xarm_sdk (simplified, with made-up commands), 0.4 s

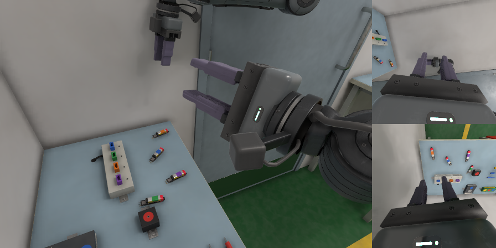R 545 -381 301, 20 3 -98, -13 99 0, 38. L 625 -10 410, 32 -95 0, -30 -10 95, 36. Base. Camera 767 232 547, -36 -71 -61, -90 44 2
right.set_servo_cartesian([544.7, -380.9, 301.3, 179.9, 11.4, -172.8])
right.set_gripper_position(347)
left.set_servo_cartesian([625.0, -9.9, 410.0, 89.7, -18.6, 19.0])
left.set_gripper_position(321)
base.move(0.0, 0.0, 0.0)

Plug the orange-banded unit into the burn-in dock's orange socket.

right.set_servo_cartesian([544.2, -380.9, 263.3, 179.8, 11.4, -172.8])
left.set_servo_cartesian([624.9, -10.2, 371.9, 89.7, -18.5, 19.0])
base.move(0.0, -0.2, 0.0)
